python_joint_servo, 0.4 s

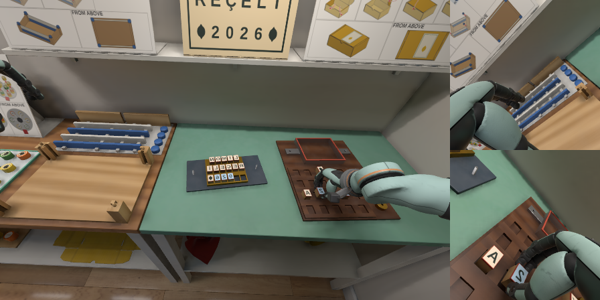R joints 32 95 -38 128 61 -62 87, 471 -356 39, 0 0 -100, 99 -10 0, 20, tips 13 23 104, 20 56 105, 5 56 105. L joints 104 94 -61 112 119 -97 75, 523 303 328, 0 1 -100, -100 0 0, 81, tips 13 10 103, 18 -89 104, 3 -90 105. Torso joints 186. Base. Camera 207 -12 508, 70 -11 -70, -13 -99 3
right.servo_j([0.559, 1.656, -0.670, 2.238, 1.072, -1.080, 1.521])
right.gripper.move(0.020)
right.move_thumb(0.013, 0.023, 0.104)
right.move_index(0.020, 0.056, 0.105)
right.move_middle(0.005, 0.056, 0.105)
left.servo_j([1.819, 1.640, -1.069, 1.959, 2.073, -1.692, 1.314])
left.gripper.move(0.081)
left.move_thumb(0.013, 0.010, 0.103)
left.move_index(0.018, -0.089, 0.104)
left.move_middle(0.003, -0.090, 0.105)
torso.move(0.186)
base.move(0.000, 0.000, 0.000)

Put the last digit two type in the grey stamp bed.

right.servo_j([0.694, 1.568, -0.674, 2.262, 1.188, -1.270, 1.551])
right.gripper.move(0.004)
right.move_thumb(0.014, 0.038, 0.100)
right.move_index(0.019, 0.048, 0.103)
right.move_middle(0.005, 0.048, 0.102)
left.servo_j([1.819, 1.638, -1.069, 1.957, 2.072, -1.691, 1.313])
